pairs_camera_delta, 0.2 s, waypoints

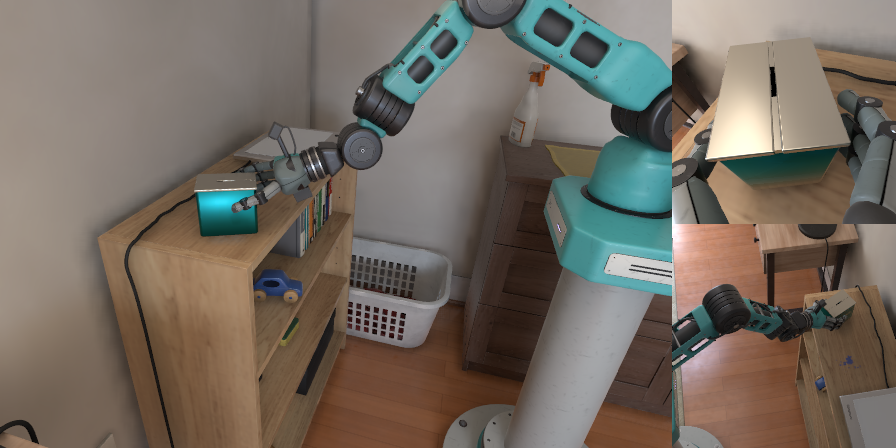R -169 -53 773, -93 37 6, -13 -47 88, 81, tips 0 -50 122, 19 46 124, 0 46 123, -19 46 123. Camera 638, 4 -88 -47

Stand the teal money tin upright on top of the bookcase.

position x=+5 y=+0 z=+1 rotation rx=+0.1 ry=+0.1 rz=-0.2 grip=-1 thumb thumb_x=+0 thumb_y=+1 thumb_z=+0 index index_x=+0 index_y=+2 index_z=+0 middle middle_x=+0 middle_y=+1 middle_z=+0 ring ring_x=+0 ring_y=+2 ring_z=+0
